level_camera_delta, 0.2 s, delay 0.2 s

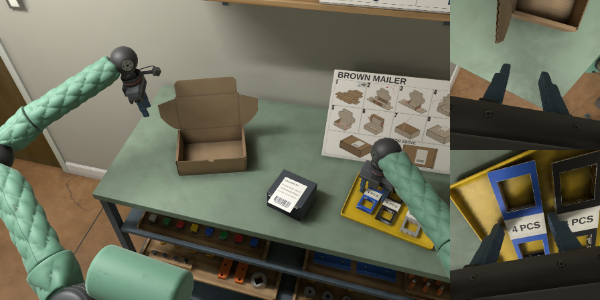R 426 1153 854, 0 100 0, 80 0 -60, 64. L -347 938 1107, 14 99 -1, 3 -2 -100, 42. Base. Camera 2100, -5 73 69, 100 7 0

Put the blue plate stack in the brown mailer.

R500503501500500499477 L500500500 B500500500
